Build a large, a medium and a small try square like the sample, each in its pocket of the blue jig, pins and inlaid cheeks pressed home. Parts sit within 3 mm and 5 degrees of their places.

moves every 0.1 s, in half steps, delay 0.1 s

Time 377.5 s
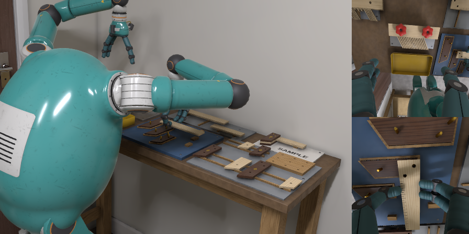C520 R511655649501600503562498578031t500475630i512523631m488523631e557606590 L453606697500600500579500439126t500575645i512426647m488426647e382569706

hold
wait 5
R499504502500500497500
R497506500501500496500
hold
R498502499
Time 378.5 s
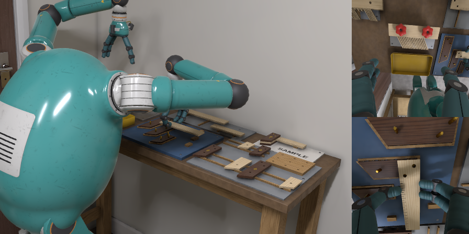C520 R510656650503600503562496578031t500475630i512523631m488523631e557606591 L452606697500600500579500439126t500575645i512426647m488426647e382569706

R500504500
R500506500
R500504500
R500504500
hold
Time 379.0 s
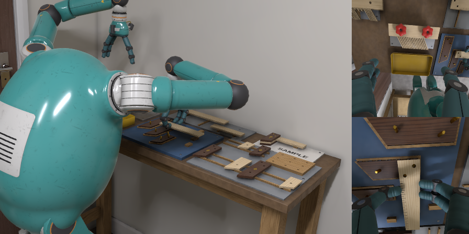C520 R510657650503600503562496578031t500475630i512523631m488523631e557607591 L453606697500600500579500439126t500575645i512426647m488426647e382569706

hold
hold
R500506500
R500510500
R500512500
R500510500
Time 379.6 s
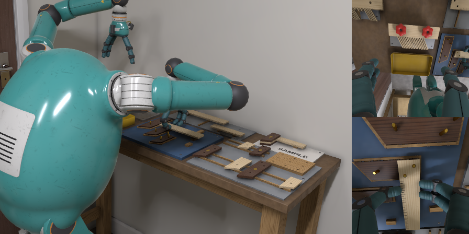C520 R511658650503600503562496578031t500475630i512523631m488523631e557608590 L453606697500600500579500439126t500575645i512426647m488426647e382569706

R500508500
R500506500t500507497i500495498m500495498
Rt500502499i500498499m500498499
Rt500499500i500501500m500501500
Rt500498500i500502500m500502500
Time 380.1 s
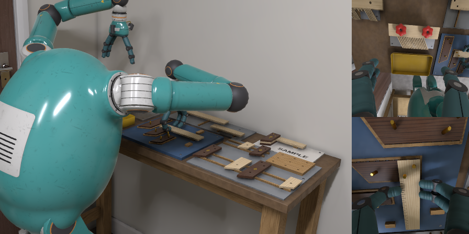C520 R511660650503600503562496578031t500475630i512524631m488523631e557609590 L452606697500600500579500439126t500575645i512426647m488426647e382569706

Rt500496500i500504500m500504500
Rt500495500i500505500m500505500
Rt500497500
Ri500502500m500502500
hold
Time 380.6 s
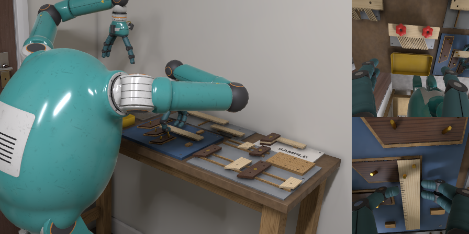C520 R511660650503600503562496578041t500470630i512529631m488529631e557609590 L453606697500600500579500439126t500575645i512426647m488426647e382569706

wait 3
R500482500
R505464504
R527456508
R553460513t500501500i500499500m500499500
R575476518
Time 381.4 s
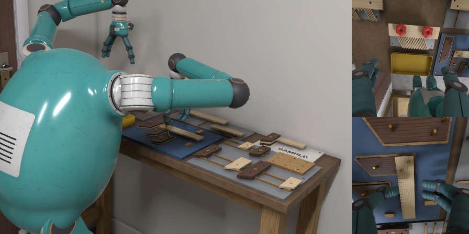C520 R516652651503600503562496578040t500471630i512529631m488528631e558604589 L452606697500600500579500439126t500575645i512426647m488426647e382569706

R587494522499500502500
R593500524
R593500524500502500500
R593502524500502500500i500499500m500499500
R591502523
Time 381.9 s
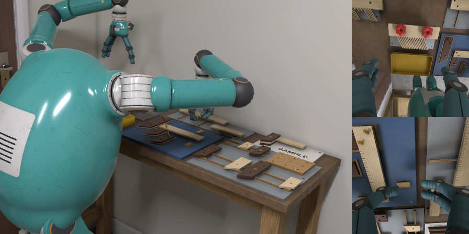C520 R539650657502600502563497578039t500471630i512528631m488528631e560603585 L453606697500600500579500439126t500575645i512426647m488426647e382569706

R587502522t500502499i500498499m500498499e499490504
R578504520t500501500i500499500m500499500
R557514514
R534522509500500500500
R518520503
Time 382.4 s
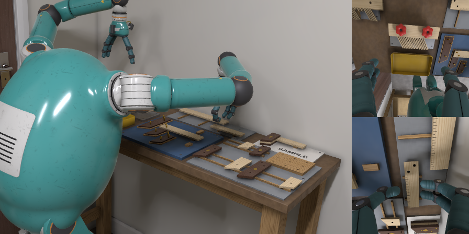C520 R559653662501600502563498578037t500472629i512526630m488526631e559602586 L453606697500600500579500439126t500575645i512426647m488426647e382570706

R504512501
hold
hold
R500500500
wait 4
R498514499
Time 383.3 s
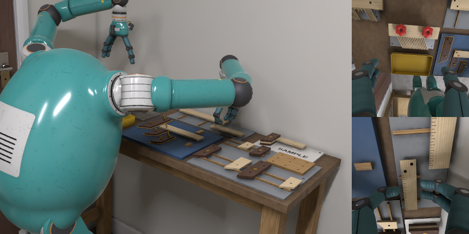C520 R560655663501600502563498578037t500472629i512526631m488526631e559604586 L453606697500600500579500439126t500575645i512426647m488426647e382570706

R498524499
R498526499
R498520499502498501500
R498516499
R500512500
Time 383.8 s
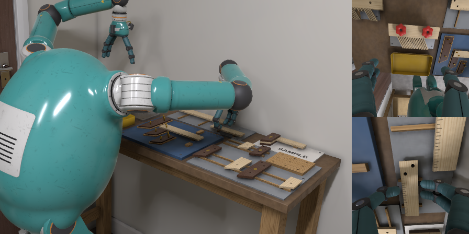C520 R560660662501600502562498578037t500472629i512526631m488526631e559606586 L453606697500600500579500439126t500575645i512426647m488426647e382570706

R500508500
hold
hold
Rt500504500i500496500m500496500
Rt500510500i500495500m500495500
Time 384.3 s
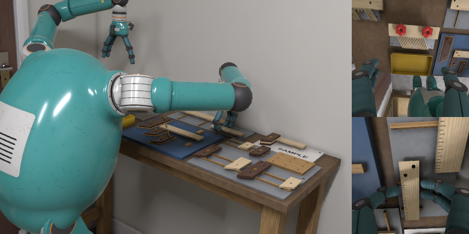C520 R560662662501600503562498578036t500472629i512526631m488526631e559607586 L453606697500600500579500439126t500575645i512426647m488426647e382570706

Rt500506500i500495500m500495500
Rt500503500i500495500m500495500
Rt500498499i500498499m500498499
Rt500500498i500498499m500498499
hold
R500500500t500503499i500498500m500498500
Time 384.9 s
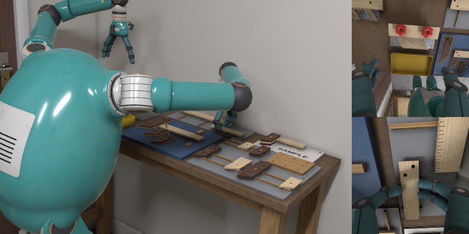C520 R560662662501600503562497578028t500476629i512521630m488521630e559607586 L453606697500600500579500439126t500575645i512426647m488426647e382570706

R500498500
Rt500504499m500497500
Ri500496499m500496499
Rt500505498
Rt500506498i500495498m500495498
R500498500
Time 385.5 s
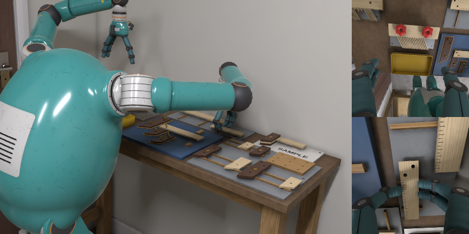C520 R560661662501600503562498578027t500477629i512521631m488521631e559607586 L453606697500600500579500439126t500575645i512426647m488426647e382570706

R500484500t500507497i500494498m500494498
R497466498
R481454488t500508496i500493497m500493497
R464454475
R443470459
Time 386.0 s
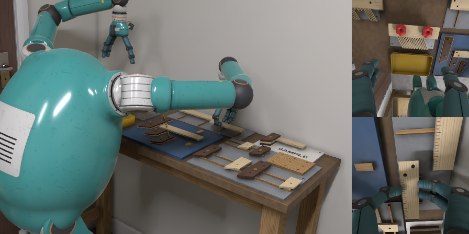C520 R558655661501600503562498578027t500477630i512521631m488521631e560604585 L453606697500600500579500439126t500575645i512426647m488426647e382570706

R428488447e512488459
R421496442
R420498443
R420498443
R420498443
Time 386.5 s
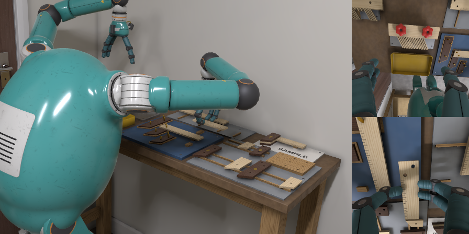C520 R539651647501600503562497578027t500477630i512521631m488521631e562601574 L452606697500600500579500439126t500575645i512426647m488426647e382569706

R422498444500500500500
R423498446
R430502451e501494498
R443508459
R467518474
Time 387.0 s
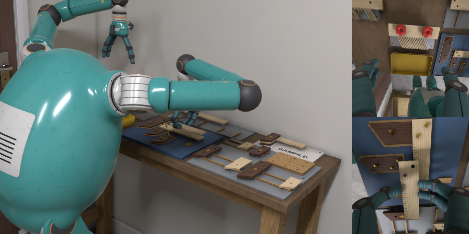C520 R518651632502600503562496578027t500477630i512521631m488521631e563601571 L453606697500600500579500439126t500575645i512426647m488426647e382570706

R485524491
R495520496
R500508500
hold
hold
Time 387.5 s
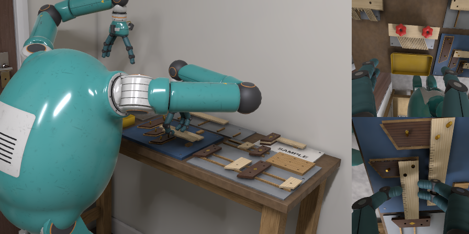C520 R513655628501600503562497578027t500477630i512521631m488521631e563603571 L453606697500600500579500439126t500575645i512426647m488426647e382570706

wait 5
R500502500
R498504499
R498506499
hold
R500504500
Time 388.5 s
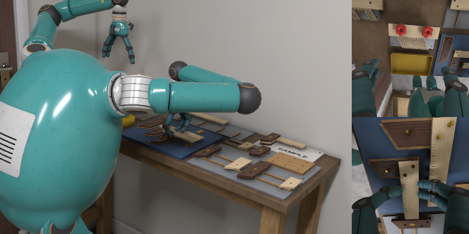C520 R513656628501600503562497578027t500477630i512521631m488521631e563603571 L453606697500600500579500439126t500575645i512426647m488426647e382570706

hold
R500504500
R500504500
hold
hold
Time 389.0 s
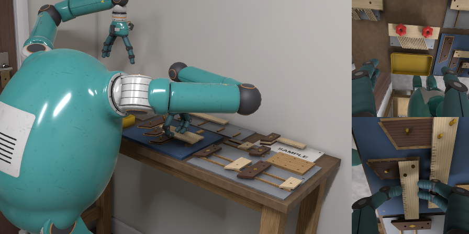C520 R513657628501600503562497578027t500477630i512521631m488521631e563604571 L453606697500600500579500439126t500575645i512426647m488426647e382570706

hold
R500506500
R502512501
R502512501
R500510500
R500508500
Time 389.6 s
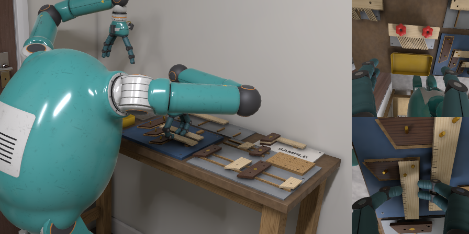C520 R513659628501600503562497579027t500477630i512521631m488521631e563605571 L453606697500600500579500439126t500575645i512426647m488426647e382570706

R500506500t500507497i500494498m500494498
Rt500502499i500498499m500498499
Rt500499500i500501500m500501500
Rt500497500i500502500m500502500
Rt500496500i500504500m500504500
Rt500496500i500505500m500505500
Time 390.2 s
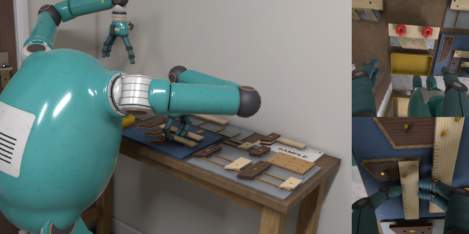C520 R513660628501600503562497578031t500475630i512523631m488523631e563606571 L453606697500600500579500439126t500575645i512426647m488426647e382570706

hold
hold
hold
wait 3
R500480500
R499460504t500497500i500503500m500503500
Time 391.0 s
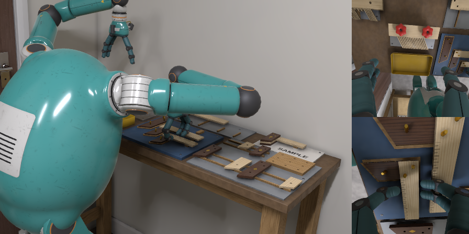C520 R513660628501600503562497578037t500472630i512527631m488526631e563606571 L453606697500600500579500439126t500575645i512426647m488426647e382570706

R498454526502500501500
R496460550500500503500
R496474568501500506500t500495502i500505502m500505502
R494490574501500506500t500497500i500503500m500503500
R494498576501500506500t500494505i500508507m500508507
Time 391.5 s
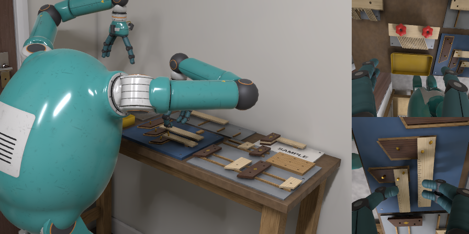C520 R512650640498600503562499578045t500468630i512531632m488531632e561603582 L452606697500600500579500439126t500575645i512426647m488426647e382570706

R494498576502500504500t500495505i500506505m500506505
R494498576504500505500t500492511i500505509m500505509
R494496576504500505500t500496506i500502503m500502503
R495498575504500505500t500492509i500505507m500505507
R494498576504500505500t500499502i500502502m500502502
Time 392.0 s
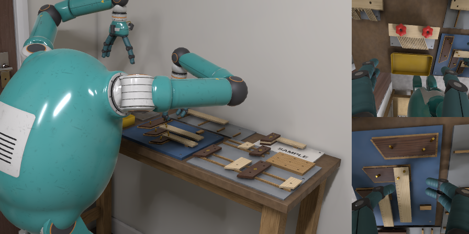C520 R510649659493600504562501578061t500460640i512538640m488538640e556605595 L453606697500600500579500439126t500575645i512426647m488426647e382570706

R494498576502500504500t500493504i500509506m500510506
R492498575501500506500t500499500i500502502m500502502
R492496575502500507500t500491502i500509503m500509503e465492549
R494498576504500505500m500506501
R495496575504500505500t500488501i500512501m500512501
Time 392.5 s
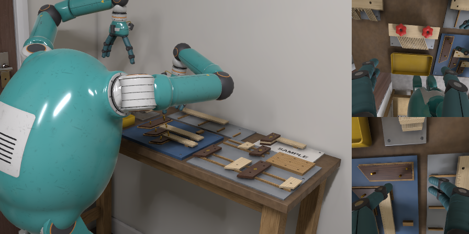C520 R508648680487599505562504579075t500453644i512546645m488546645e546604609 L453606697500600500579500439126t500575645i512426647m488426647e382570706

R494498576t500498500i500502500m500502500
R494498576502502504500t500492500i500508500m500508500
R494498574504502505500t500499500i500502500m500501500
R494506566504500505500t500490500i500510500m500510500
R497514553502500504500t500491500i500509500m500509500
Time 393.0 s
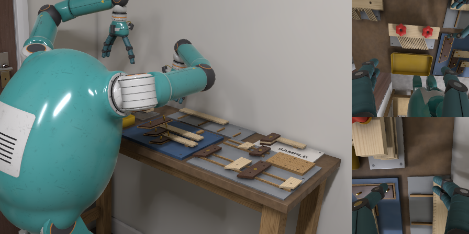C520 R506647701482598507562506578096t500442646i512556646m488557647e531602624 L452606697500600500579500439126t500575645i512426647m488426647e382570706

R500518530t500492500m500508500
R501518508
R503512500
hold
hold
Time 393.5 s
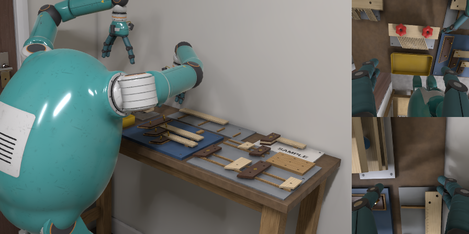C520 R506651708481598507562506579114t500434646i512565647m488565647e523603630 L453606697500600500579500439126t500575645i512426647m488426647e382570706

hold
hold
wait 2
R505514504
R512528507
R512528501
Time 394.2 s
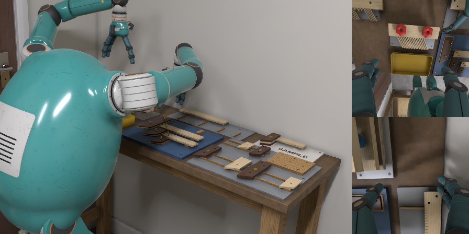C520 R507654709481598507562506579114t500434646i512565647m488565647e522604630 L452606697500600500579500439126t500575645i512426647m488426647e382570706

R508518496
R504508488
R503502482
R503500480
R503500480
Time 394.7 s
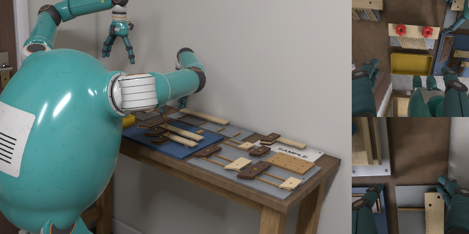C520 R509657706481598508562506579114t500434646i512565647m488565647e527607627 L452606697500600500579500439126t500575645i512426647m488426647e382570706

R502500481
R502500481
R502500491
R501500506
R505500516
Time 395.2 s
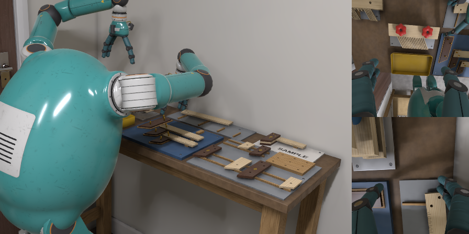C520 R509657703481598508562506578114t500434646i512565647m488565647e531608624 L453606697500600500579500439126t500575645i512426647m488426647e382570706

R514500518
R520500510
R523500500t500501500m500499500
R523500490e516494489
R519500485t500505500i500496500m500496500
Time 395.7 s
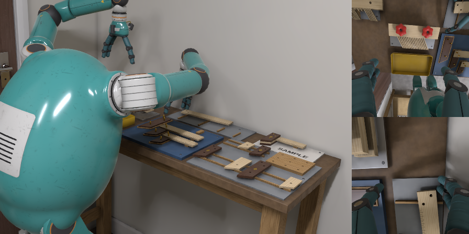C520 R514657705481598508562506579113t500434646i512565647m488565647e528607626 L452606697500600500579500439126t500575645i512426647m488426647e382570706

R509500482t500505501i500497501m500497501
R499502479497500500500t500514502i500489502m500490502
R493498479496500502500t500525501i500481502m500481502
R492498478496500505500t500498499i500499499m500499499
R494500478496500505500t500496498i500501498m500500498
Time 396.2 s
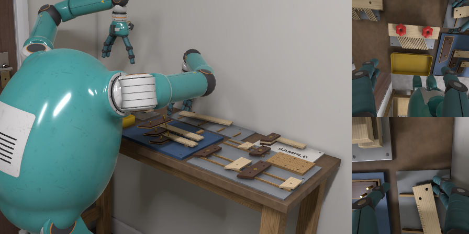C520 R514657699479598506562508578080t500453647i512550648m488551648e534607621 L452606697500600500579500439126t500575645i512426647m488426647e382570706

R494500478496498502500t500494498i500501498m500501498
R492498478496498502500t500505499i500498499m500498499
R493498479496500505500i500493500m500493500
R495498481496500505500t500505500
R498496483t500507499i500491499m500491500
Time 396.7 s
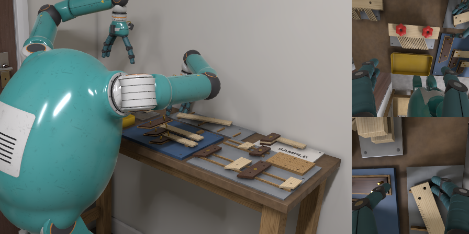C520 R513657694476597503561512579084t500449646i512551647m488551647e537608618 L452606697500600500579500439126t500575645i512426647m488426647e382570706

R505490494498498499500t500508496i500495500m500493498
R514486501500494497500t500507495i500492495m500492495
R528490499503484490500t500506493i500493493
R541498493505474484500t500506492m500495493
R546500490505470481500i500496493m500495493
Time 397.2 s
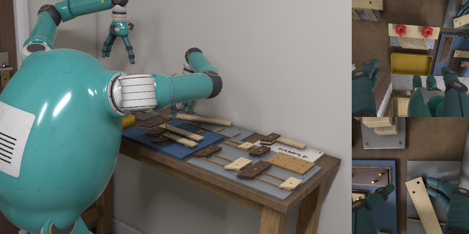C520 R517654692481598502554509584062t500460640i512539641m488540642e539607617 L452606697500600500579500439126t500575645i512426647m488426647e382570706

R547500488505468481500i500496493m500495493
R544502489503470482500t500501497i500496493m500496493
R540502491501472483500t500501499i500496494m500496494
R531502493501480486500t500501498i500496496m500496496
R518502496502488491500t500502497
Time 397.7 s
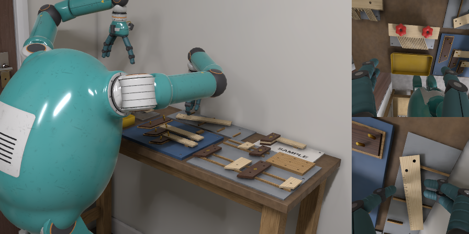C520 R530655689499600502528498596050t500464633i512532631m488532631e542604614 L453606697500600500579500439126t500575645i512426647m488426647e382570706

Rt500503496
Rt500503499i500498499
R500500500t500507500i500494499m500494498
Rt500501501i500499500m500498499
Rt500505498i500496499m500495498
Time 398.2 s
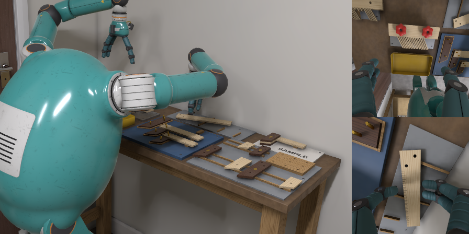C520 R531655689501600502526498596041t500470631i512528630m488528630e543604613 L452606697500600500579500439126t500575645i512426647m488426647e382570706

Rt500498499i500503501m500503501
hold
hold
R496512502e498498503
R492524507
R492524507
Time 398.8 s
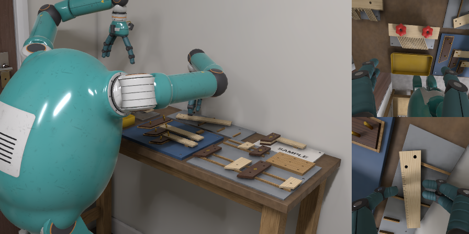C520 R530657689500600502526498596044t500468630i512530631m488530631e542604614 L452605697500600500579500439126t500575645i512426647m488426647e382569706

R495522504
R499516502
R500512500
R500506500
hold
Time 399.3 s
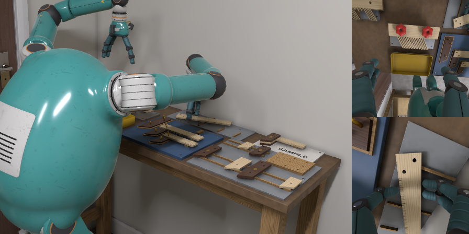C520 R530661690500600502526498596044t500468630i512530631m488530631e541606614 L453606697500600500579500439126t500575645i512426647m488426647e382570706

Rt500506500i500496500m500496500
Rt500507500i500495500m500495500
Ri500495500m500495500
Rt500504500i500495500m500495500
Rt500499499i500499499m500499499
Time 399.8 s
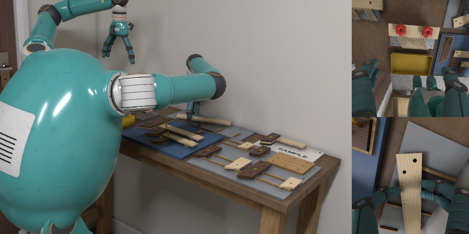C520 R530661690500600502526498596036t500473630i512527631m488527631e541607614 L452606697500600500579500439126t500575645i512426647m488426647e382570706

R500502500t500501498i500498499m500498499
hold
R498500496t500503499i500498500m500498500
R495498494
hold
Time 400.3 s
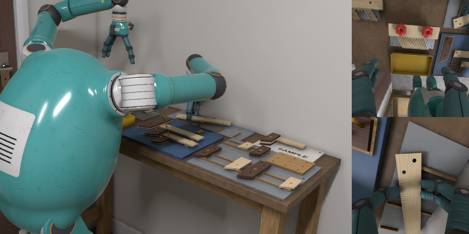C520 R529661689501600502526498596035t500473629i512526630m488526630e542607614 L453606697500600500579500439126t500575645i512426647m488426647e382570706

Rt500504499i500497499m500497499
Ri500496499m500496499
Rt500505499
Rt500506498i500495499m500495499
R500498500i500495498m500495498
R500496500t500507497i500494498m500494498
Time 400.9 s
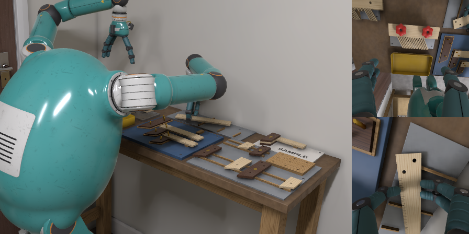C520 R529661689500600502526498596035t500473630i512526631m488526631e542607614 L453606697500600500579500439126t500575645i512426647m488426647e382570706

R500496500
R500492500t500508496i500493497m500493497
R500478500
R497464498500502500500
R482458484500512500500
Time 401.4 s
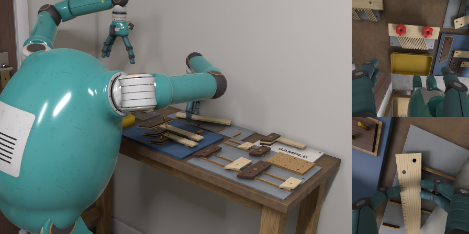C520 R529659689500600502526498596035t500473630i512525631m488525631e542605614 L453606697500600500579500439126t500575645i512426647m488426647e382570706

R463460469500522500500
R449474455498530499500
R441490449498534499500e519496479
R440500446498534499500
R447502451500532500500
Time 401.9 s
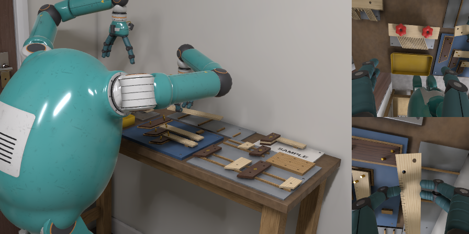C520 R518651680501600502546497589035t500473630i512525631m488525631e546603610 L453606697500600500579500439126t500575645i512426647m488426647e382570706

R460512467499524502500
R479524481499514502500
R491522493
R498510499
R500504500
